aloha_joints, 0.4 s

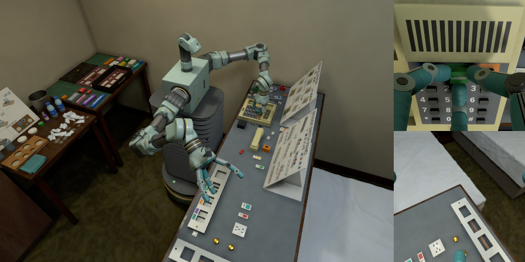R joints 151 82 -111 88 -142 91 -59, 484 -683 436, 76 -43 -49, -64 -63 -44, 142, tips 0 -82 147, 71 41 147, -71 41 147. L joints 95 42 -102 116 -120 97 -16, 441 184 50, 0 0 -100, 51 -86 0, 14, tips 0 17 146, 16 -9 146, -8 -5 142. Torso joints 288. Base. Camera 641 -1115 1182, -33 62 -71, 91 41 -6
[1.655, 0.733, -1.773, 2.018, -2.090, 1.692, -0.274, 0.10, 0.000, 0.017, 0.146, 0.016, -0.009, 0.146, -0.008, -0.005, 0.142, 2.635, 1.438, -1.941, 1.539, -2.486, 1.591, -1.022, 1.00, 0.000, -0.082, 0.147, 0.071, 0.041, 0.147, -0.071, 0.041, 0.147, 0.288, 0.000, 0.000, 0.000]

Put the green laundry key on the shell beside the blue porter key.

[1.646, 0.732, -1.776, 2.016, -2.097, 1.686, -0.271, 0.00, 0.000, 0.010, 0.143, 0.009, -0.001, 0.142, -0.007, -0.005, 0.142, 2.634, 1.437, -1.942, 1.538, -2.485, 1.590, -1.021, 1.00, 0.000, -0.082, 0.147, 0.071, 0.041, 0.147, -0.071, 0.041, 0.147, 0.288, 0.000, 0.000, 0.000]
